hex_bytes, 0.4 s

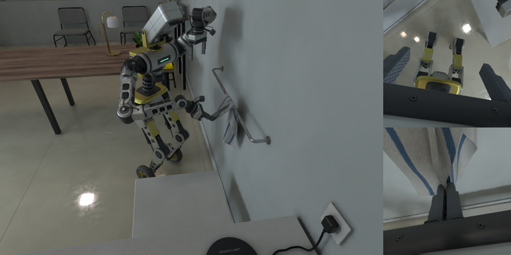R 113 744 1063, 80 59 12, 15 0 -99, 2. L 35 458 1282, 0 100 0, -59 0 -80, 110. Camera 1658, 0 61 79, 100 0 0

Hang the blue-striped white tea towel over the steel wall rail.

5A8801B6380A74F7FCFFF8007FF800800800800000
